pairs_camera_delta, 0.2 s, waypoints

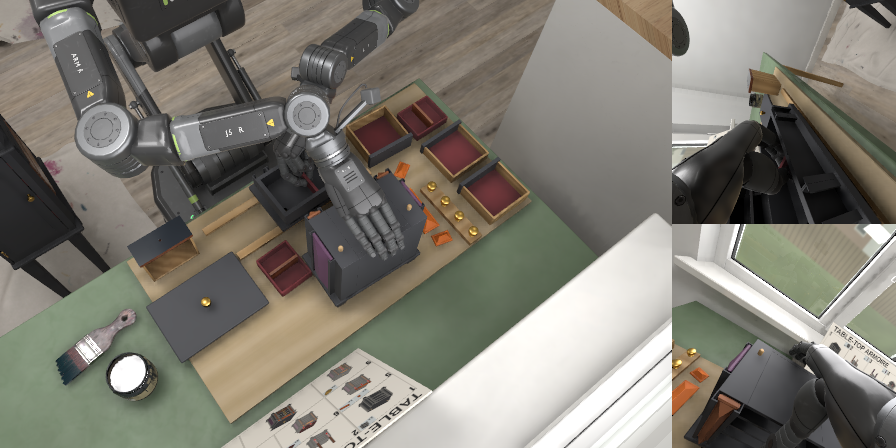R 60 -10 1015, 18 52 84, 54 66 -53, 96, tips 15 -27 114, 21 121 115, 4 122 116, -13 122 112, -29 118 91. L -63 -94 1197, 28 79 54, 84 -48 26, 0, tips 16 -39 123, 23 -55 125, 6 -54 125, -10 -41 58, -20 -38 54. Base. Camera 1887, 1 -43 -90

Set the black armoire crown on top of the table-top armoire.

R: position x=+0 y=-2 z=-3 thumb thumb_x=+0 thumb_y=-1 thumb_z=-1 index index_x=+0 index_y=+0 index_z=-1 middle middle_x=+0 middle_y=+0 middle_z=+0 ring ring_x=+0 ring_y=+0 ring_z=+0 little little_x=+0 little_y=+0 little_z=+0 | L: position x=+0 y=+0 z=-1 thumb thumb_x=+3 thumb_y=-25 thumb_z=-12 index index_x=-2 index_y=+12 index_z=-6 middle middle_x=-1 middle_y=+12 middle_z=-6 ring ring_x=+0 ring_y=+0 ring_z=-1 little little_x=+1 little_y=+0 little_z=+0
